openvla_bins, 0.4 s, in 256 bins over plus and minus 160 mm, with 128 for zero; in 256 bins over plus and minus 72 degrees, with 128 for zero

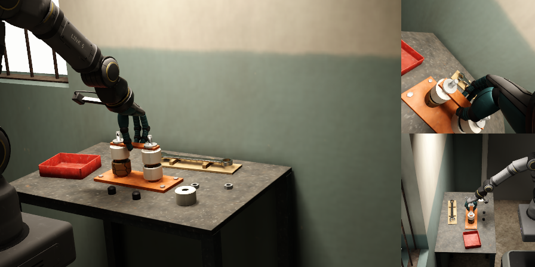R -150 22 1463, 7 96 28, 51 -28 81, 21, tips 13 22 105, 21 56 106, 5 56 106. Base. Camera 1319, -6 -96 -28

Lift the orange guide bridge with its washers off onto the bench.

128 128 128 128 128 128 10 129 132 126 127 123 127 128 127 127 128 128 128
